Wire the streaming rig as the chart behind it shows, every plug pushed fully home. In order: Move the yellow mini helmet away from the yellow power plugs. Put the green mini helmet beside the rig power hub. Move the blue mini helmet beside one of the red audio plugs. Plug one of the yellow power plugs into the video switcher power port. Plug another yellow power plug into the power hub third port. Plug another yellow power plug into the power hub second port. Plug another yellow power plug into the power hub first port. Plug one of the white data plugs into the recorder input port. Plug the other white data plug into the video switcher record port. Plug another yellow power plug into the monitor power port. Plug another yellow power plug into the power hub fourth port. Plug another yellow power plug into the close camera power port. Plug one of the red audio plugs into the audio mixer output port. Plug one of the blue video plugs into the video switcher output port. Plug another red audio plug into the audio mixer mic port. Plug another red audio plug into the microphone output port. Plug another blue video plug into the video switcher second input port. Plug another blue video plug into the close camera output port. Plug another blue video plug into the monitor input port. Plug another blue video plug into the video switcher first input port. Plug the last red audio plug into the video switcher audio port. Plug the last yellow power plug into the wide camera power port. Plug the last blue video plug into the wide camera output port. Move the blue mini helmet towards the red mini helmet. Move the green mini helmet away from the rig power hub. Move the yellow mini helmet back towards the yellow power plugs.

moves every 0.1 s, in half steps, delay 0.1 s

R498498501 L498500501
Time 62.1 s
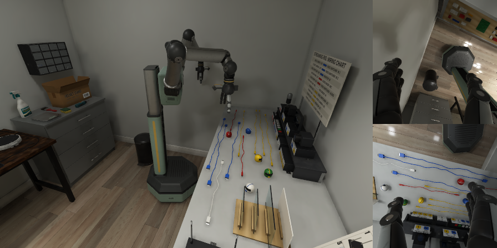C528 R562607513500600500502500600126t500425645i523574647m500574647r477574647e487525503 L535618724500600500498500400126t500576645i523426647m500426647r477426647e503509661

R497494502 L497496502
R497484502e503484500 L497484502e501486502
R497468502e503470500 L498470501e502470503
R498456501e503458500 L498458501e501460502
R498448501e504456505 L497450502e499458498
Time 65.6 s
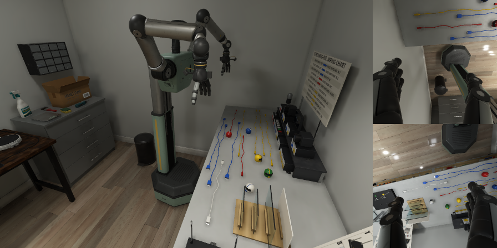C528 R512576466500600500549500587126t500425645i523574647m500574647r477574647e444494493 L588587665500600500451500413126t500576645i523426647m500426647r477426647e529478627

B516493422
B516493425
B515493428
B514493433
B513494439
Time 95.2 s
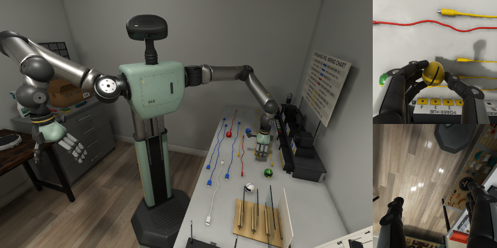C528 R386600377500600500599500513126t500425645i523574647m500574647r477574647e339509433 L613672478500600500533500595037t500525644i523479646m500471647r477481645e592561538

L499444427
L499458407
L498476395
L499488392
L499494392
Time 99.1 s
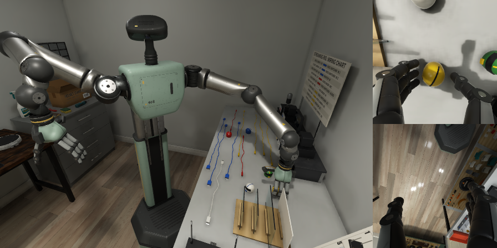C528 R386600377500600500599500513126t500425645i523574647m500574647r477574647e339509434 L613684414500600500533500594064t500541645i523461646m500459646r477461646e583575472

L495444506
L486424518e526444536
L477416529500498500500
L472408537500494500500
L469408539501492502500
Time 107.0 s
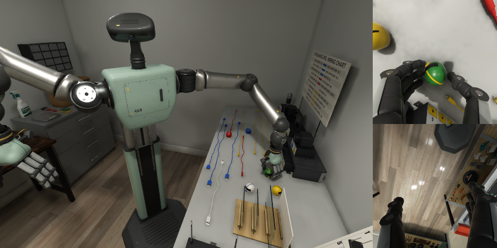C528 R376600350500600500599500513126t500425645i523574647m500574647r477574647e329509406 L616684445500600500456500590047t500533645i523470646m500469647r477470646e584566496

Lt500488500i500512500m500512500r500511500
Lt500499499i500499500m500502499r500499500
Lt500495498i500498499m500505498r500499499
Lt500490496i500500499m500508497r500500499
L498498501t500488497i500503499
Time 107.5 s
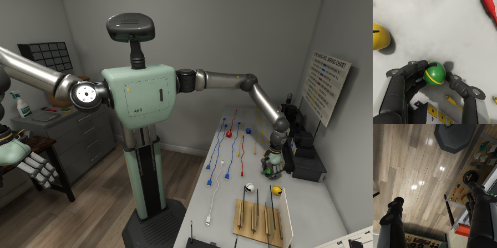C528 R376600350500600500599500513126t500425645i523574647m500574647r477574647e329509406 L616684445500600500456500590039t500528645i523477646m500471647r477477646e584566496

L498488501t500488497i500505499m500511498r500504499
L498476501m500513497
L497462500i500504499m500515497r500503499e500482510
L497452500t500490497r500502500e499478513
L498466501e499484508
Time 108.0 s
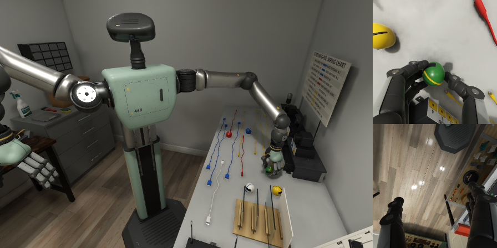C528 R376600350500600500599500513126t500425645i523574647m500574647r477574647e329509406 L616678445500600500456500590038t500525644i523479646m500470647r477481645e584563498

hold
L498498501
hold
L500494500
L508470497
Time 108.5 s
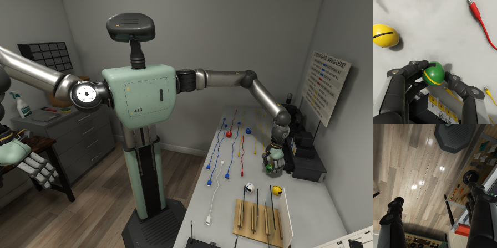C528 R376600350500600500599500513126t500425645i523574647m500574647r477574647e329509405 L616675445500600500456500590038t500525644i523479646m500470647r477482645e584561499

L520444493
L541434485
L562438477
L579472470500500500500
L588508469
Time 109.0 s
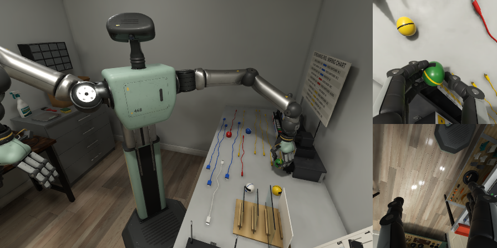C528 R376600350500600500599500513126t500425645i523574647m500574647r477574647e329509406 L627661441500600500456500590038t500525644i523479646m500470647r477482645e585558496

L571550476
L546576484
L524578495
L511566502
L502550503
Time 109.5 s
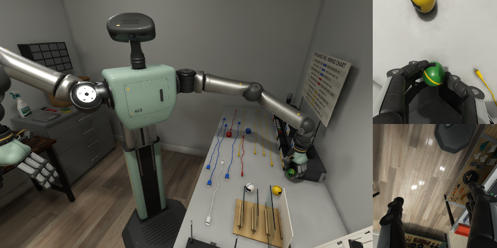C528 R376600350500600500599500513126t500425645i523574647m500574647r477574647e329509406 L642678436499600500456499590038t500525644i523479646m500470647r477482645e583570470

L500534503
L498516501
L498504501
hold
hold
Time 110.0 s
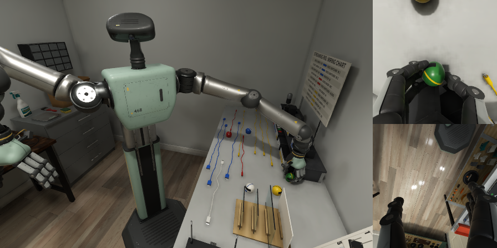C528 R376600350500600500599500513126t500425645i523574647m500574647r477574647e329509406 L642684436499600500456500590037t500526644i523479646m500470647r477482645e580578465

Lt500492499i500502500m500512498
Lt500497500i500501500m500504500
Lt500501500i500499500m500499500r500499500
hold
Lt500500499i500498500m500499500r500498500
Lt500500499m500499500r500498500
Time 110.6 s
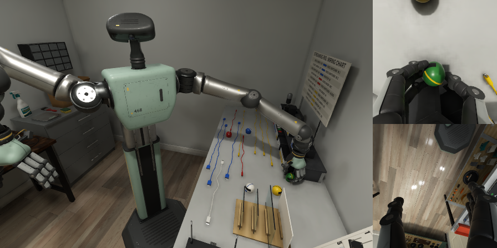C528 R376600350500600500599500513126t500425645i523574647m500574647r477574647e329509406 L642685436500600500456500590041t500527645i523479646m500469647r477481645e580578465

Lt500503500i500496500m500497500r500496500
Lt500508500i500491500m500493499r500490500
Lt500511500i500487500m500491499r500485501
Lt500512500i500486500m500490499r500484501
Li500490501m500494500r500488501
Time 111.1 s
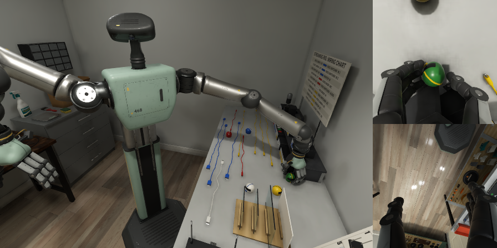C528 R376600350500600500599500513126t500425645i523574647m500574647r477574647e329509406 L642685436499600500456500590055t500535644i523468646m500462647r477470646e580578465

Lt500505501m500498500
Lm500501500
Li500499500m500502500
Li500499500m500502500
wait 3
L497494502
L497472502
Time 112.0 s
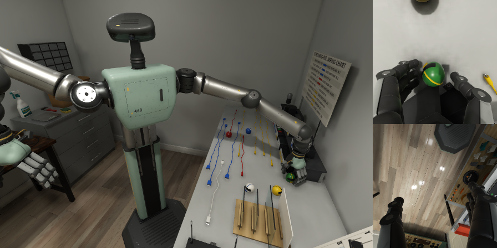C528 R376600350500600500599500513126t500425645i523574647m500574647r477574647e329509406 L642685436499600500456500590064t500541645i523460647m500459647r477461646e580578465

L494450505
L474442516
L454444528
L437448536500498500500
L426456541
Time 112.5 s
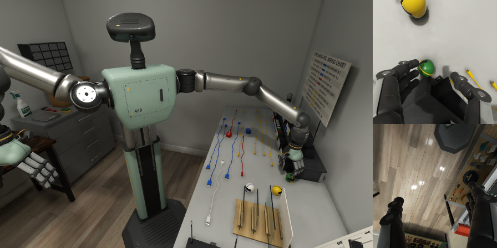C528 R376600350500600500599500513126t500425645i523574647m500574647r477574647e329509406 L636671440501600500456500590064t500541645i523460647m500459647r477461646e585566481

L419464546500498503500
L421470547497498502500
L425474549497494502500
L429478551498492501500
L442482549498490501500
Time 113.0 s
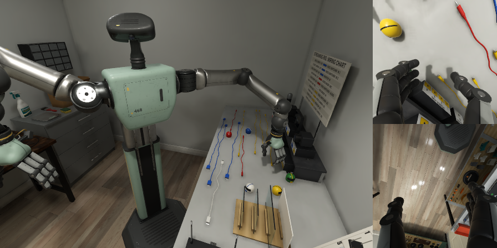C528 R376600350500600500599500513126t500425645i523574647m500574647r477574647e329509405 L615662453501600498452502588064t500541645i523460647m500459647r477461646e581561511

L457484543497490502500
L476490525498494501500
L490496507
hold
hold
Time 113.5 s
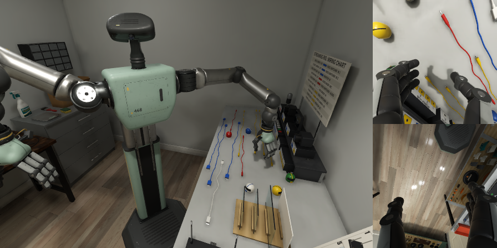C528 R376600350500600500599500513126t500425645i523574647m500574647r477574647e329509405 L608660460501600497447503585064t500541645i523460647m500459647r477461646e576561524

hold
B497503500
B492509500
B487517500
B482524500
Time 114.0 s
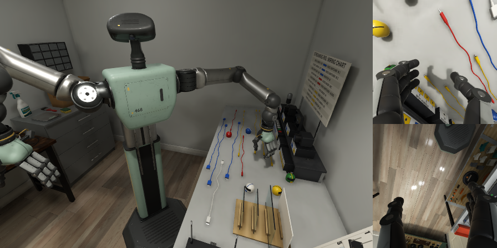C528 R376600352500600501599500513126t500425645i523574647m500574647r477574647e329509408 L608659462501600497448503585064t500541645i523460647m500459647r477461646e577561526

B476530500
B471535500
B468540501
B465544501
B462547500
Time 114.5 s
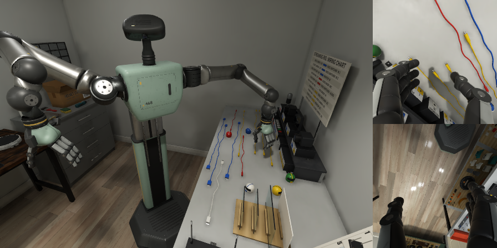C528 R385600376500600500599500513126t500425645i523574647m500574647r477574647e337509429 L616660486501600497447503585064t500541645i523460647m500459647r477461646e584561547

B459551500
B458553501
B457554501
B456554501
B457552500
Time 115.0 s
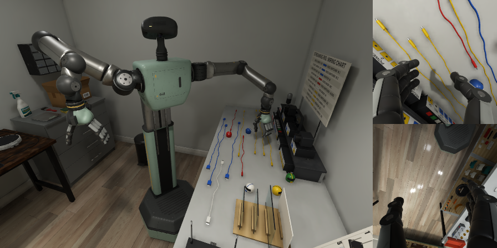C528 R397600410500600500599500513126t500425645i523574647m500574647r477574647e349509462 L629660521501600497447503585064t500541645i523460647m500459647r477461646e596561582

B458552500
B461549500
B464545501
B466542501
B470537501
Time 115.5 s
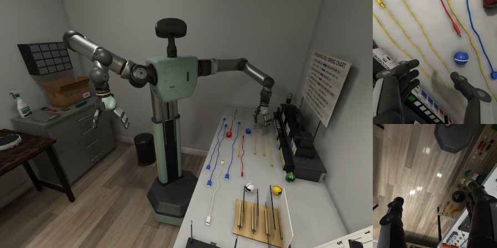C528 R409600443500600500599500513126t500425645i523574647m500574647r477574647e360509495 L640660555501600497447503585064t500541645i523460647m500459647r477461646e607561615

B475532500
B480525500
B485519500
B490512500
B495505500
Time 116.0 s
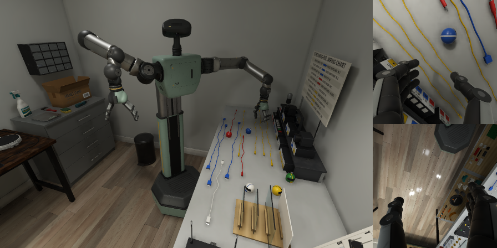C528 R415600461500600500599500513126t500425645i523574647m500574647r477574647e367509515 L646660573501600497447503585064t500541645i523460647m500459647r477461646e614561635

hold
hold
hold
hold
hold
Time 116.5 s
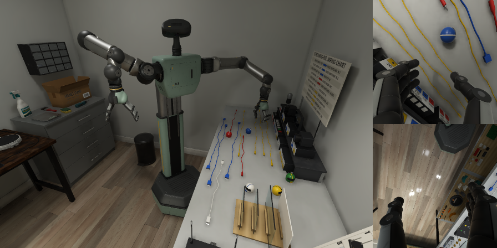C528 R414600461500600500599500513126t500425645i523574647m500574647r477574647e367509516 L645660573501600497447503585064t500541645i523460647m500459647r477461646e614561637

hold
hold
hold
L475504489500494500500
L450512479503486500500
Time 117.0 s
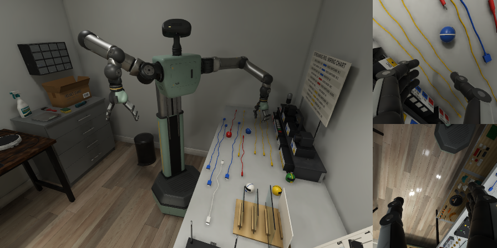C528 R414600461500600500599500513126t500425645i523574647m500574647r477574647e367509517 L645660573501600497446503584064t500541645i523460647m500459647r477461646e614561637

L431514469504482499500
L422512460504482499500
L423512462503488500500
L434514473501494502500
L457518499
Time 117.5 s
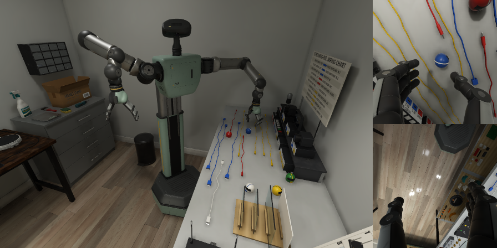C528 R414600461500600500599500513126t500425645i523574647m500574647r477574647e367509517 L626664563500600500435500576064t500541645i523460647m500459647r477461646e616561631

L482520523
L494512522500500500500
L498504511
hold
hold
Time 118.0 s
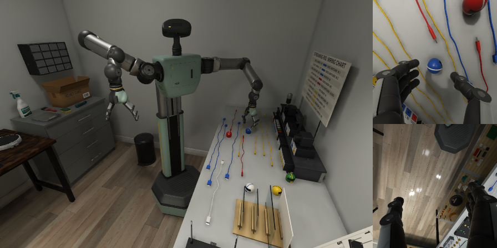C528 R414600462500600500599500513126t500425645i523574647m500574647r477574647e367509517 L622668566500600500435500576064t500541645i523460647m500459647r477461646e616562632

L504520505
L505544511
L504556512
L504554509
L501544504
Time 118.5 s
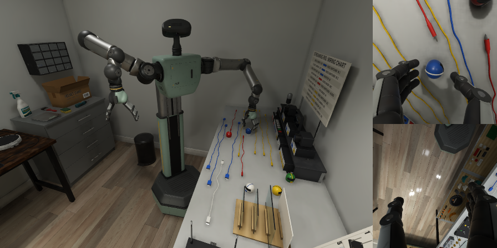C528 R414600462500600500599500513126t500425645i523574647m500574647r477574647e367509517 L623677568500600500435500576064t500541645i523460647m500459647r477461646e617564630

L500532503
L498518501
hold
hold
hold
hold
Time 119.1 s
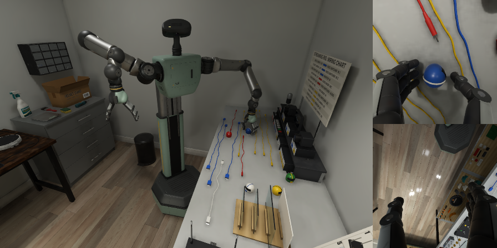C528 R414600461500600500599500513126t500425645i523574647m500574647r477574647e367509517 L623684568500600500435500576064t500541645i523460647m500459647r477461646e618566627

hold
L500498503
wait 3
Lt500497500i500504500m500503500r500503500
Lt500493500i500507500m500507500r500507500
Lt500490500i500510500m500510500r500510500
Lt500488500i500511500m500512500r500512500
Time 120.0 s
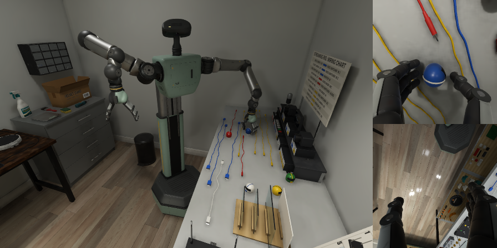C528 R414600461500600500599500513126t500425645i523574647m500574647r477574647e367509517 L623684568500600500435500576060t500539645i523463647m500462647r477463646e618566627

Lt500488500i500512500m500512500r500512500
Lt500487500i500512500m500512500r500512500
Lt500499499i500512500m500500499r500511500
Lt500495498i500500499m500503499r500499500
Lt500490496i500499498m500507497r500498499
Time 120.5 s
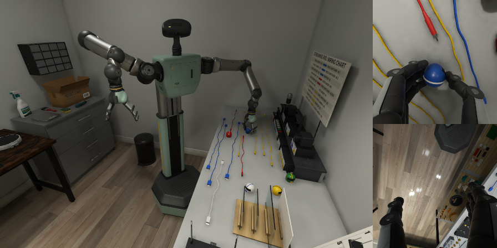C528 R414600461500600500599500513126t500425645i523574647m500574647r477574647e367509517 L623683568500600500435500576040t500529646i523479647m500471648r477479647e618566627

Lt500488496i500498499m500509498r500498499
L498494501t500494499i500498500m500507499r500499500
L498484501t500494499i500500501m500510498r500502499
L498468501t500493499i500501500m500511498
L498454501t500492498r500503499
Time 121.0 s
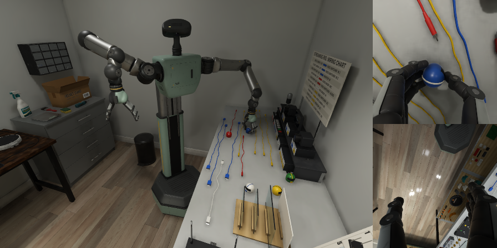C528 R414600461500600500599500513126t500425645i523574647m500574647r477574647e367509517 L623682568500600500435500576040t500527645i523478646m500470647r477477646e617566628

L498456501m500511498
L498478501
hold
hold
hold
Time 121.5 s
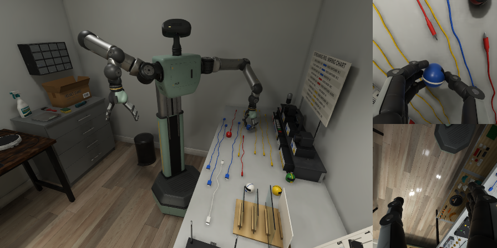C528 R414600462500600500599500513126t500425645i523574647m500574647r477574647e367509517 L623675568500600500435500576039t500527645i523479646m500470647r477479645e616564631

L498472514
L501446532
L504438556497500500500
L505444575496500501500t500490498i500501500m500512498
Re502500496 L506460594494500502500t500492498r500501500e434500600
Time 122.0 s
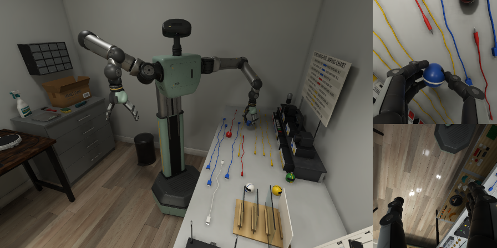C528 R414600461500600500599500513126t500425645i523574647m500574647r477574647e367509517 L624666575501600499435501576039t500527645i523479646m500470647r477479645e612562641

L509476605493500500500
L508490607498500501500m500512497
L509496609
L510498606506500501500e448480547
L509498609507500500500e450476541
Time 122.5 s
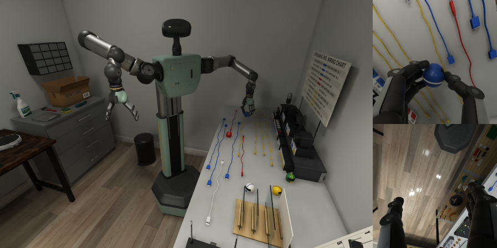C528 R414600462500600500599500513126t500425645i523574647m500574647r477574647e367509517 L627660603500600496435503576039t500526645i523480646m500470647r477478646e593561664

L509498609
L509498609
L511496608502498499500
L511498611e456490524
L513498607e462492520
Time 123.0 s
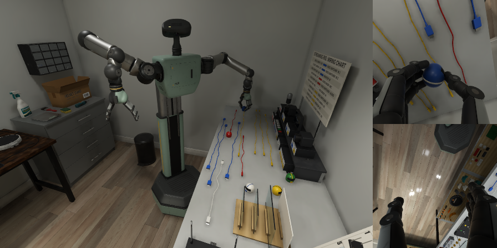C528 R414600462500600500599500513126t500425645i523574647m500574647r477574647e367509516 L631660633500600500435500576039t500526645i523480646m500470647r477478646e579555674

L513498607501500502500e472488515
L519498605e484490509
L528498603500500500500
L543498597
L553498590
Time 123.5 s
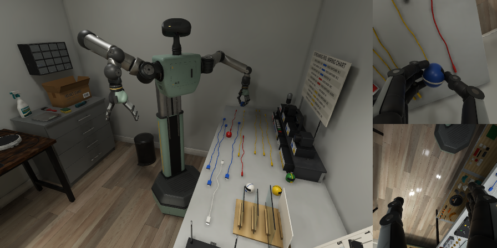C528 R414600462500600500599500513126t500425645i523574647m500574647r477574647e367509516 L636660662499600500435500576039t500526645i523480646m500470647r477478646e573553677

L541506591502500499500t500492498m500513497r500502500
L520516596t500493498
L492526595t500491498
L472536591500500497500t500490497i500501499m500514496r500503499e492530506
L463552576t500489497i500502499e489542508
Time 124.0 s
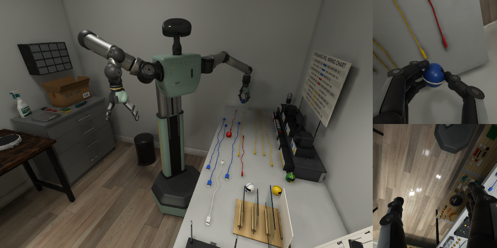C528 R415600462500600500599500513126t500425645i523574647m500574647r477574647e367509516 L644664688499600500435499576039t500526645i523480646m500470647r477479646e581554673

L466564556e500546503
L482566530t500488497m500515497
L495560511
L500542500
L499528498
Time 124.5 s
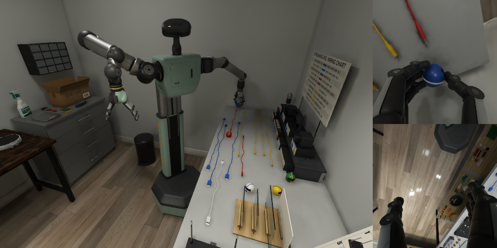C528 R414600462500600500599500513126t500425645i523574647m500574647r477574647e367509516 L639680702500600500435500576039t500526645i523482645m500470647r477479646e582567672

L497512500
Lt500493498i500499500m500514496r500501500
Lt500491498
Lt500490497i500500501m500515496r500502500
Lt500492498i500501500m500511498
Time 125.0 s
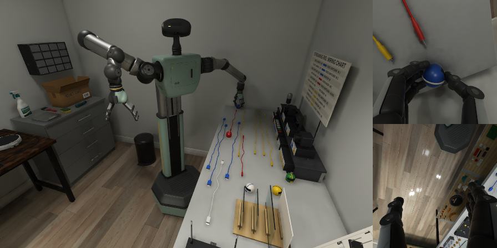C528 R414600462500600500599500513126t500425645i523574647m500574647r477574647e367509516 L639684702501600500435500576039t500526645i523481645m500470647r477479646e583569671

Lt500497500i500501500m500504500r500501500
Lt500501500i500500499m500499500r500499500
Li500499500
Li500498500m500499500r500498500
Lt500501500i500498500m500499500r500498500
Lt500503500i500496500m500497500r500496500
Lt500508500i500490501m500493500r500490500
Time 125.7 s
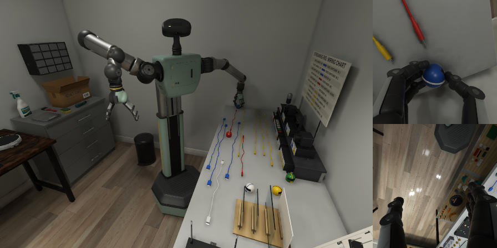C528 R414600462500600500599500513126t500425645i523574647m500574647r477574647e367509516 L639684702501600500435500576043t500528645i523480645m500468647r477478646e583569671

Lt500510500i500486502m500491500r500487501
Lt500509500i500486502r500488501
Li500490501m500497500
hold
Lm500502500
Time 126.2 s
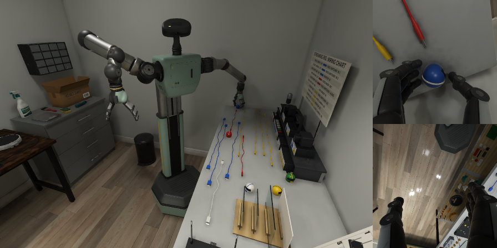C528 R414600462500600500599500513126t500425645i523574647m500574647r477574647e367509516 L639684702501600500435500576061t500538645i523465647m500459647r477464647e583569671

Lm500503500
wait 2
L500494500
L499474498
L496452495
L490444480
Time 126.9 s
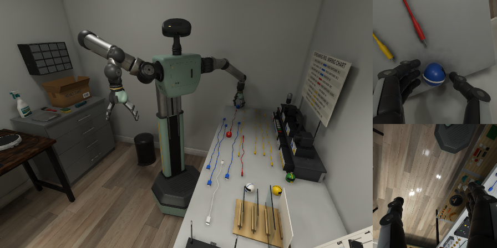C528 R415600462500600500599500513126t500425645i523574647m500574647r477574647e367509516 L639682702501600500435500576059t500539645i523463647m500462647r477463647e582568672

L485446459
L483464448
L481484447
L488498467
L496500491
